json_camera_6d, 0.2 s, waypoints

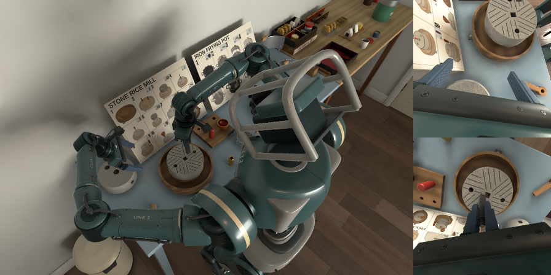R -73 19 1036, 0 61 79, -26 77 -59, 11. L -281 76 1065, 56 27 78, 40 74 -54, 110. Base. Camera 1032, 1 -60 -80
{"right": {"position": [-0.073, 0.019, 1.036], "rotation": [0.966, 0.207, -0.158, -0.260, 0.767, -0.586], "gripper": 0.011}, "left": {"position": [-0.281, 0.076, 1.065], "rotation": [0.722, -0.621, -0.306, 0.403, 0.736, -0.544], "gripper": 0.110}, "base": [0.000, 0.000, 0.000]}

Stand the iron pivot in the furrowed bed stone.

{"right": {"position": [-0.077, 0.032, 1.037], "rotation": [0.966, 0.208, -0.156, -0.260, 0.765, -0.589], "gripper": 0.000}, "left": {"position": [-0.280, 0.075, 1.065], "rotation": [0.722, -0.621, -0.306, 0.403, 0.736, -0.544], "gripper": 0.110}, "base": [0.000, 0.000, 0.000]}
